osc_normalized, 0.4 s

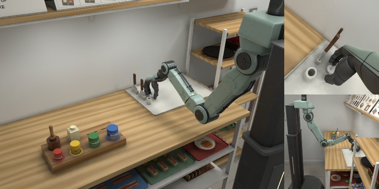R 709 118 25, 1 0 -100, 98 19 0, 48, tips 19 23 149, 31 90 150, 8 89 150, -13 48 80. Base. Camera -670 796 928, 79 -35 -51, -40 -92 2

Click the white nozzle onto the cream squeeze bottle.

[0.000, 0.000, 0.000, 0.000, 0.000, 0.000, 0.38, 0.001, 0.045, -0.001, 0.000, -0.036, 0.003, 0.000, -0.033, 0.002, 0.000, 0.000, 0.000, 0.000, 0.000, 0.000]
